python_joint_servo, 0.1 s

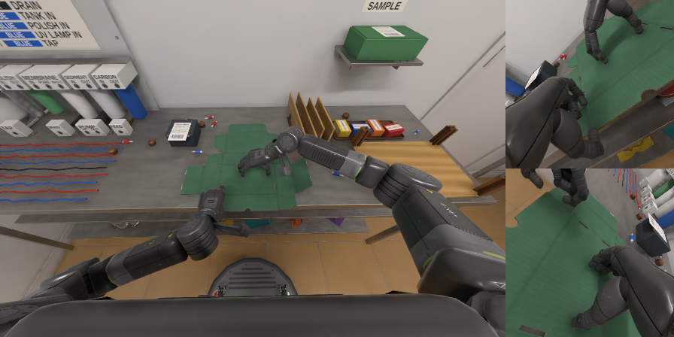R joints 62 29 -74 88 83 -55 -39, 469 -17 16, 7 1 -100, 6 100 2, 86, tips 11 -6 124, 20 95 125, 4 95 125, -12 96 121, -27 97 106. L joints 17 35 -63 136 -18 -91 64, 335 105 19, 24 4 -97, -97 4 -24, 24, tips 16 -19 106, 16 -74 107, 6 -43 75, -10 -40 66, -22 -39 60. Torso joints 293. Base. Head -1 51. Camera 85 -1 574, 59 -1 -80, -2 -100 0
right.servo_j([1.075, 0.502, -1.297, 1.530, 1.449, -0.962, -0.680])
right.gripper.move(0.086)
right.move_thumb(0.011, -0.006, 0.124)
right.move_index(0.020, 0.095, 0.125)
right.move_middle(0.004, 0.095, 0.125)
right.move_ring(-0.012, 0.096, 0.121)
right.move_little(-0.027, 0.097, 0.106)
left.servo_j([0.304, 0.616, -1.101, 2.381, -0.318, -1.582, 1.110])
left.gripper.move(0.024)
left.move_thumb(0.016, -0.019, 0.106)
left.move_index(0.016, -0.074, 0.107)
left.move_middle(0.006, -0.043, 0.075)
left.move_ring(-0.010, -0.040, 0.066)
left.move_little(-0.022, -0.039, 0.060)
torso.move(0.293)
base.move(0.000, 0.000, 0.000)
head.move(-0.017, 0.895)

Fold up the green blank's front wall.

right.servo_j([1.063, 0.500, -1.304, 1.531, 1.445, -0.956, -0.678])
right.gripper.move(0.071)
right.move_thumb(0.018, 0.004, 0.126)
right.move_index(0.022, 0.096, 0.125)
right.move_little(-0.027, 0.096, 0.106)
left.servo_j([0.305, 0.617, -1.100, 2.380, -0.316, -1.582, 1.110])
left.move_thumb(0.017, -0.020, 0.106)
left.move_ring(-0.010, -0.040, 0.067)
left.move_little(-0.021, -0.039, 0.060)
